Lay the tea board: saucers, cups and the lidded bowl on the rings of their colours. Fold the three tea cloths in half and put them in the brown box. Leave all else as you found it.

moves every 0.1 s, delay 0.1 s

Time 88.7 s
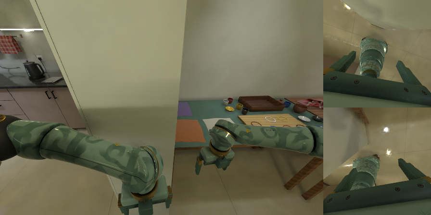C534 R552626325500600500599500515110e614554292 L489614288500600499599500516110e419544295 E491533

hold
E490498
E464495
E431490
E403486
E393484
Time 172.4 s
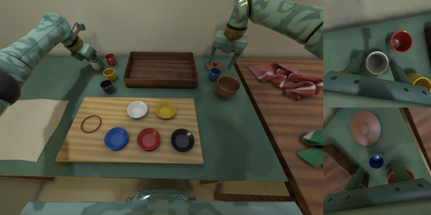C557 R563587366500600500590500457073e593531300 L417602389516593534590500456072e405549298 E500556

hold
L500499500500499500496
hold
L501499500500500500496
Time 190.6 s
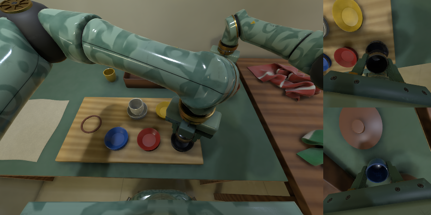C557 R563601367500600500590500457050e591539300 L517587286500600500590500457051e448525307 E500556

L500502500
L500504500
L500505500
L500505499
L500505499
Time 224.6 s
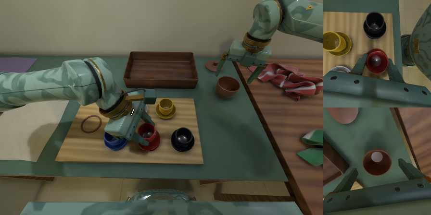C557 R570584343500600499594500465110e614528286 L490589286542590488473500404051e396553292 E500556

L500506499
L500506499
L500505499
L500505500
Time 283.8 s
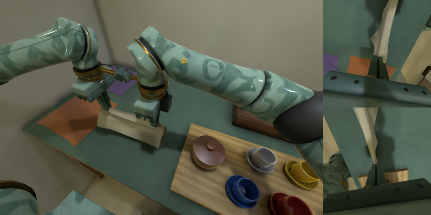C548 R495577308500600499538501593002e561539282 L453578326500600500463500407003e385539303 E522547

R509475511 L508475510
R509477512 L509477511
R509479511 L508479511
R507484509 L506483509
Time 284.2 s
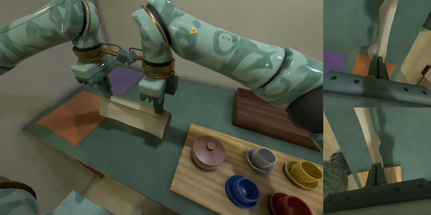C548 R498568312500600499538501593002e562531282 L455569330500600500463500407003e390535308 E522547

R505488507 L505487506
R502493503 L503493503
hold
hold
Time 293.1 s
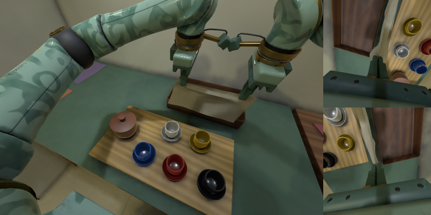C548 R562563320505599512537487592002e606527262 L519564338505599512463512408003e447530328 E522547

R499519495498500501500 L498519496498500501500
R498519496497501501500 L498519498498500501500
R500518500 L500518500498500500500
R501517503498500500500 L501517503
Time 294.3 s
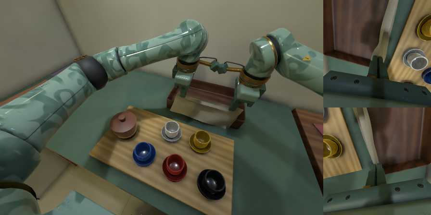C548 R565583328504599510538489592002e604539264 L522584346504599510462511408003e451546327 E522547

R507510516503500499500 L507510516503500499500
R506510516 L506510517503500499500
R507510516503500499500 L506509517503500499500
R507510516503500498500 L506509517503500499500
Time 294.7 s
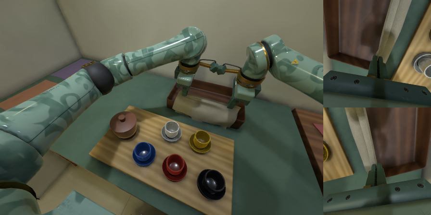C548 R568587336505599513538486592002e601542266 L525588353505599513462514408003e455550326 E522547

R507510516503500498500 L507509517503500498500
R507509516503500499500 L507509517503500498500
R507510516503500499500 L506510517503500499500
R507510516503500499500 L506510517504500499500
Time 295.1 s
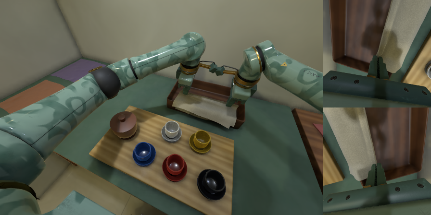C548 R571592343507598516537482591002e598544268 L528592361507598516462517409003e459553325 E522547

R507510516503500499500 L506509517
R507510516503500498500 L507509516503500499500
R507510516503500498500 L507510516503500499500
R507511516503500499500 L506511516504500499500
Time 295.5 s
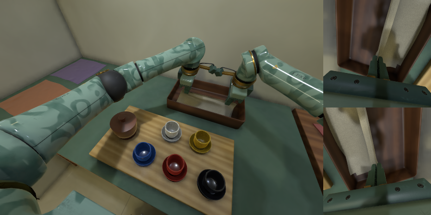C548 R574596350508598520537479590002e594546271 L531597368508598519463521410003e464554323 E522547

R507511515503500499500 L506511517504500498500
R507511515503500498500 L506510517504500498500
R507511515503501498500 L506510516504500499500
R506511515503501498500 L506510515504500499500
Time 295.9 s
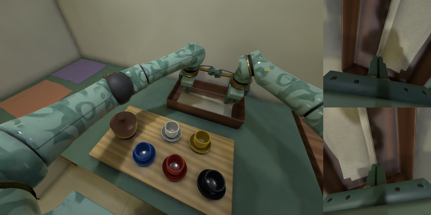C548 R576601356509597523537475590002e589549273 L534602374510597523463525411003e469555321 E522547

R505510513503500499500 L505509514
R504507510503500499500 L504507511502500499500
R503504505 L503503506
hold
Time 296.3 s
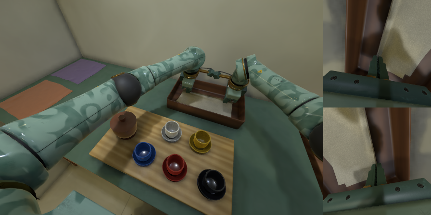C548 R579605362511596526537472589002e583550276 L536606379511596526463528411003e475554319 E522547

L500500501501499500500
hold
hold
R500498500 L499498500
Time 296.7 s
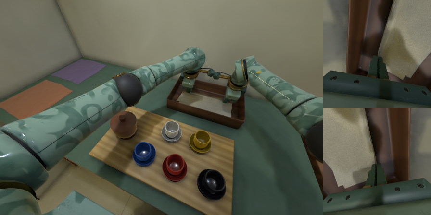C548 R579606363511596527537471588002e583551276 L537606381511596527464529412003e475554319 E522547

R500497500500500500537 L499497500500500500537
R500497500 L500497500
hold
L500498499
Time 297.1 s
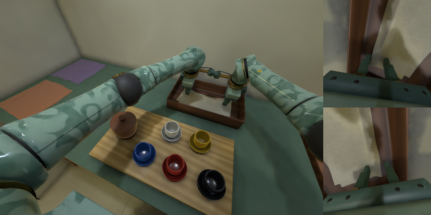C548 R579605363511596527537471588039e582550276 L537606381511596527464529411040e475553319 E522547

R500499500 L500498500
R502495504502500499500 L501495504503500499500
R504491508505500498500 L504491508505501498500
R504486509506500498500 L504486509506501498500
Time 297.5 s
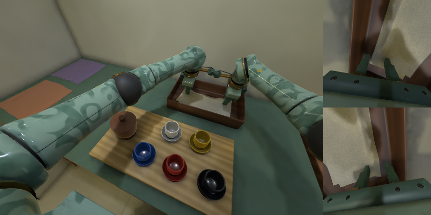C548 R579604363512595528537470588039e582550276 L537605381512595528464531412040e475553319 E522547

R503482507505500498500 L503482507505500498500
R501477502 L500477502
R498474496 L498475496
R495475489498500501500 L495476489498500501500
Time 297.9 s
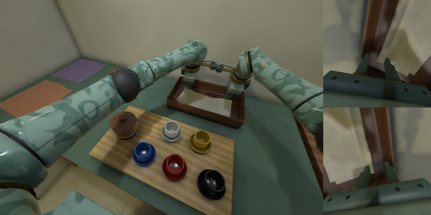C548 R581596366514593534536463586039e584547276 L538597384514593534464537414040e474551320 E522547

R493478482496500502500 L493478482496500501500
R491480479495499503500e517485494 L491480479495500502500
R491481478495500503500 L490482477494500502500
R491482477494500502500 L491482477494500503500
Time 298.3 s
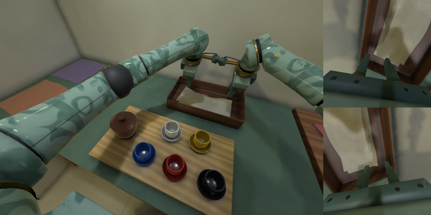C548 R578587359512595530536468588039e590541273 L535588377512595530464532413040e468549323 E522547

R490481477494500502500 L491482477494500503500
R490481477494500503500 L491481476494500502500
R491481477494500503500 L490481477494500502500
R490481478494500503500 L490482477494500503500
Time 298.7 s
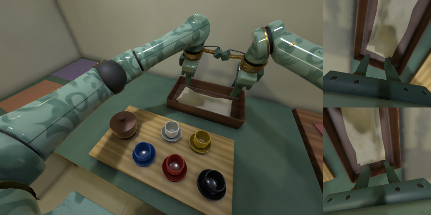C548 R574579349509597522537476590039e595536271 L531580368510597523463525411040e464547324 E522547

R491481478494500502500 L491482477494500503500
R491482479495500502500 L492482478494500502500
R491483480495500502500 L492484480494500502500
R492485482495500502500 L492485482495500502500
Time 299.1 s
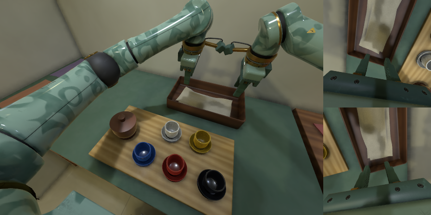C548 R570572341506599516538483591039e598531268 L528573359507599516462517409040e460543326 E522547

R493487484496500502500 L493487484496500502500
R494489487497500502500 L495489486496500502500
R496490488497500501500 L495490488
R496492491497500501500 L496492490497500501500
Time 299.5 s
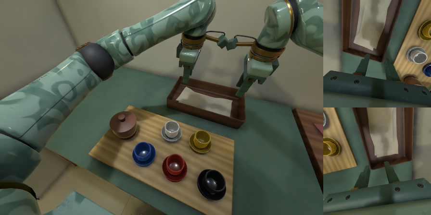C548 R568567335504599510538489592039e600527267 L525568353504599511462511408040e458537327 E522547

R497493493 L497494492
R498496496 L499497495
hold
hold
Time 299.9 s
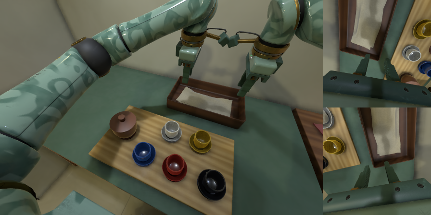C548 R567565332503600508538491592039e600525266 L524566350503600509462509408040e456535327 E522547

L499499500
hold
hold
R500500499 L501499499
hold
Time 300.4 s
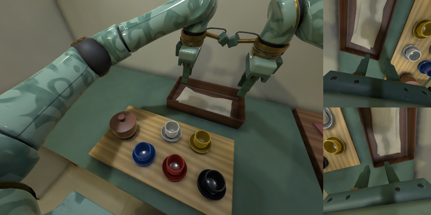C548 R567565332503600508538491592039e600525266 L524566350503600508462509408040e456534327 E522547

hold
hold
hold
B500505500
B500515500
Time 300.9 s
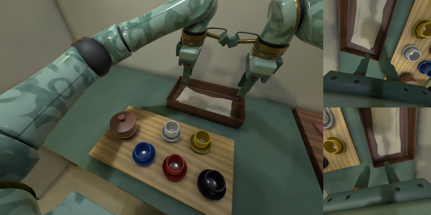C548 R567565332503600508538491592039e600525266 L524566350503600508462509408040e457534327 E522547

B499527500
L497500501 B499537500
B498546500
B498554500
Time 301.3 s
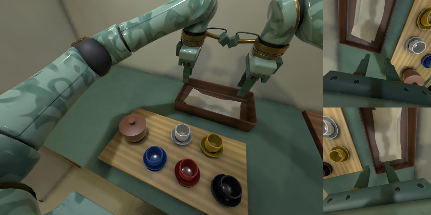C548 R567565332503600508538491592039e600525266 L524566350503600509462509408040e457534327 E522547

B498560500
L498499500 B498563500
B498565500
B498565500
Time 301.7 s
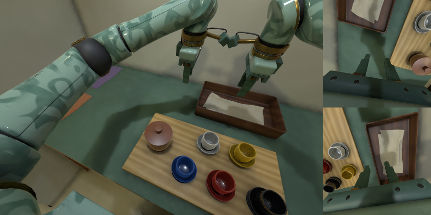C548 R567565332503600508538491592039e604525265 L524566350503600508462509408040e460534326 E522547

B498562500
B499557500
B499550500
B499542500
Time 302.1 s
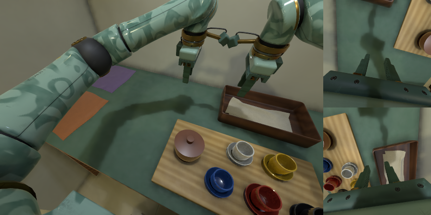C548 R567565332503600508538491592039e603525265 L524566350504600508462509408040e460534326 E522547

B499532500
B499521500
B499510500
hold
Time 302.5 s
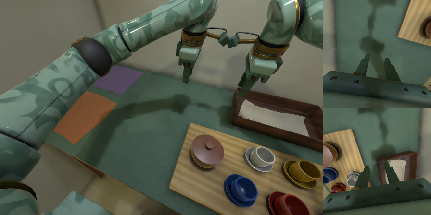C548 R567565332503600508538491592039e601525266 L524566350504600508462509408040e458534326 E522547

hold
hold
hold
hold
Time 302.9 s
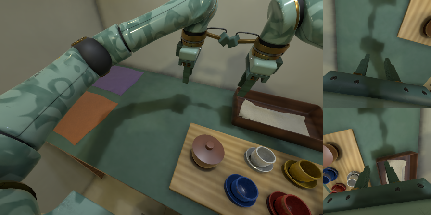C548 R567565332503600508538491592039e601525266 L524566350503600508462509408040e457534327 E522547

hold
L491502498500500500503
L480505496500500500509
L469509495499501500500
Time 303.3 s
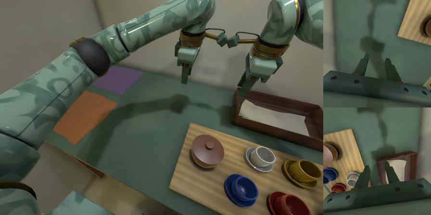C548 R567565332503600508538491592039e600525266 L522566350503600509462509408049e455535327 E522547

L463511494499501501508
L457513493498501501500
L452514492498501501507
L449516491
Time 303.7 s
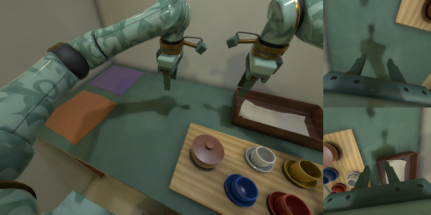C548 R567565332503600508538491592039e600525266 L506571348503600507460508409064e440538328 E522547

L448516491498501501508e451515490
L449515491
L449515491498501501507
L449516492498501501500
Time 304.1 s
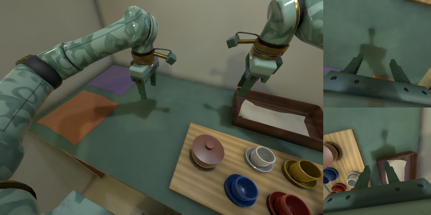C548 R567565332503600508538491592039e601525266 L485578344503600506459506409079e420544325 E522547

L448516492498501501508
L448516491
L449515491498501501507
L449515492
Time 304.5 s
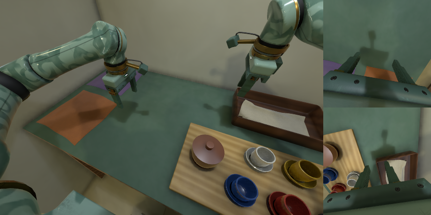C548 R567565332503600508538491592039e601525266 L464585341502600504458505409094e400547315 E522547

L449515492498501501508
L449515492
L450515492499501501507
L453515492499501501500
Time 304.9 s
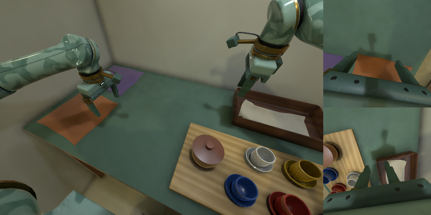C548 R567565332503600508538491592039e601525266 L443591338501600502457502410109e383546301 E522547

L458515493499501501500
L468518494
L480522496499500501500
L490524498
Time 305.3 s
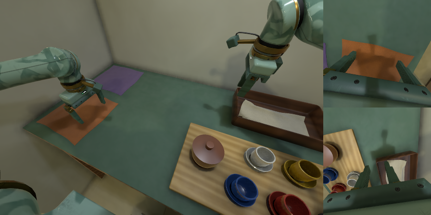C548 R567565332503600508538491592039e601525266 L428599336501600500456501410109e374539288 E522547

L497523499
L500519500
L500514500
L500507499
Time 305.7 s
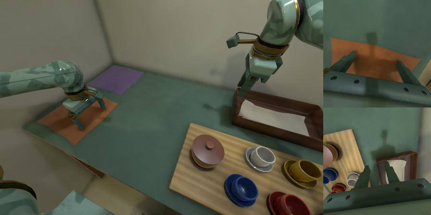C548 R567565332503600508538491592039e601525266 L426608336500600500456500410109e374540287 E522547

L500502499
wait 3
L500500500
L500501500
hold
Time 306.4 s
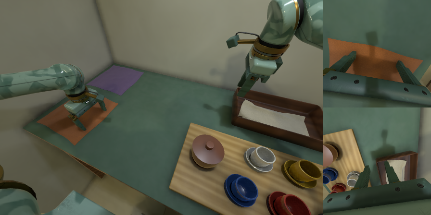C548 R567565332503600508538491592039e601525266 L426609336500600500456500410109e374540288 E522547

L500501499
L500502499
hold
L500502500
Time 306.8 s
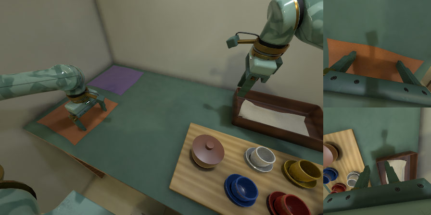C548 R567565332503600508538491592039e600525266 L426610335500600500456500410109e374540288 E522547

L501502499
L505502498
L511502496
L518501493
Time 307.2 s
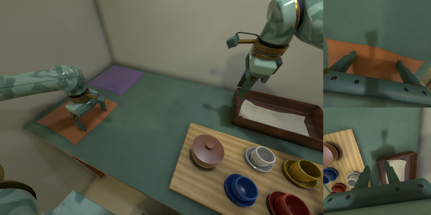C548 R567565332503600508538491592039e601525266 L427610335499600500456499410109e374541288 E522547

L522501492501499499500
L522501492
L522501492500499499500
L523501492
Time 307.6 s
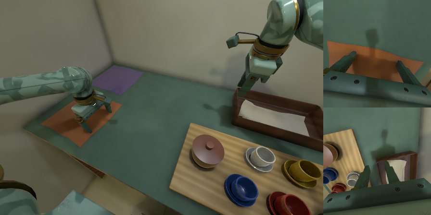C548 R567565332503600508538491592039e601525266 L434610333499600500456500410109e376544291 E522547

L523501492
L522501492501499499500
L522501492
L522501492500499499500
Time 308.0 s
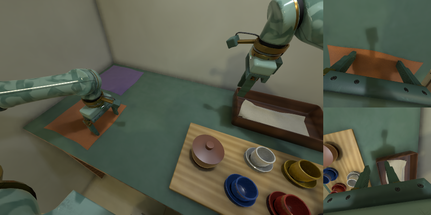C548 R567565332503600508538491592039e601525266 L441610330499600500456500410109e379548295 E522547

L522501492500498499500
L522501492
L522501492
L522501492
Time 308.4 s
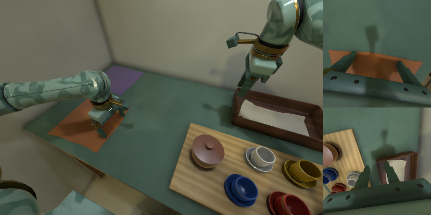C548 R567565332503600508538491592039e601525266 L450610327499600500457500410109e384552300 E522547

L522501492500499499500
L522501492
L522501492501498499500
L522501492
